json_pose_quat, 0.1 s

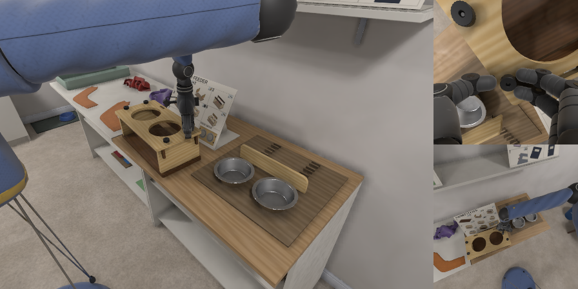R 704 -196 156, 1 0 -100, 76 65 1, 27, tips 0 -25 159, 15 24 160, -15 24 160. Base. Camera 55 -794 685, 68 48 -56, 57 -82 0
{"arm": {"position": [0.704, -0.196, 0.156], "rotation": [0.004, 0.417, 0.909, 0.001], "gripper": 0.027, "thumb": [0.000, -0.025, 0.159], "index": [0.015, 0.024, 0.160], "middle": [-0.015, 0.024, 0.160]}, "base": [0.000, 0.000, 0.000]}

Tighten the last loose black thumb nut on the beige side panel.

{"arm": {"position": [0.706, -0.198, 0.156], "rotation": [0.003, 0.215, 0.977, 0.002], "gripper": 0.026, "middle": [-0.015, 0.023, 0.160]}}
